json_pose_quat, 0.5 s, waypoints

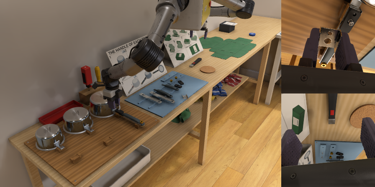R 29 -464 182, 1 14 -99, -100 6 0, 94. L 273 464 106, 0 0 -100, -18 -98 0, 28. Base. Camera -321 1497 865, 34 -79 -51, -93 -37 -4
{"right": {"position": [0.029, -0.464, 0.182], "rotation": [0.051, -0.685, 0.725, 0.047], "gripper": 0.094}, "left": {"position": [0.273, 0.464, 0.106], "rotation": [0.001, 0.996, -0.089, 0.002], "gripper": 0.028}, "base": [0.000, 0.000, 0.000]}

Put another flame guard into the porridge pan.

{"left": {"position": [0.351, 0.593, 0.098], "rotation": [0.000, 0.986, -0.167, 0.001], "gripper": 0.000}}
